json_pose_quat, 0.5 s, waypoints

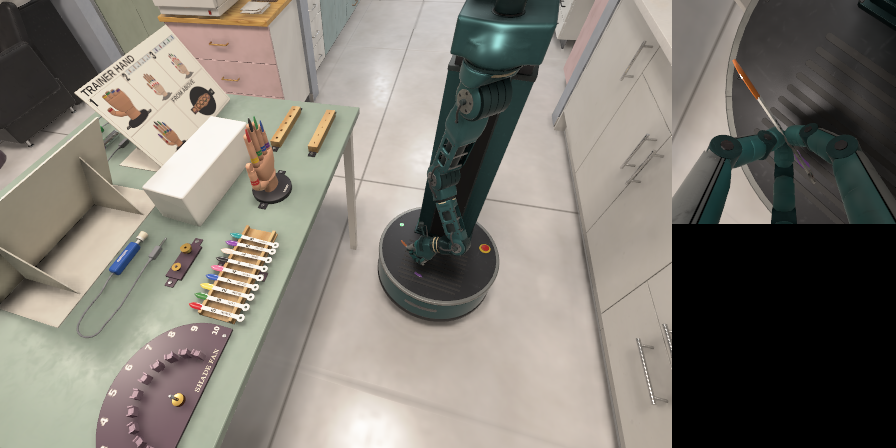R 123 -83 336, -14 -38 -92, -14 92 -36, 0, tips 0 -7 152, 9 5 153, -6 3 152. Base. Camera 922 9 1556, -54 -30 -79, -41 91 -7
{"arm": {"position": [0.123, -0.083, 0.336], "rotation": [0.082, 0.053, -0.977, 0.188], "gripper": 0.000, "thumb": [0.000, -0.007, 0.152], "index": [0.009, 0.005, 0.153], "middle": [-0.006, 0.003, 0.152]}, "base": [0.000, 0.000, 0.000]}

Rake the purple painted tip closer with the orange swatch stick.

{"arm": {"position": [0.123, -0.083, 0.301], "thumb": [0.000, 0.005, 0.145], "index": [-0.009, -0.005, 0.142], "middle": [0.008, -0.005, 0.142]}}
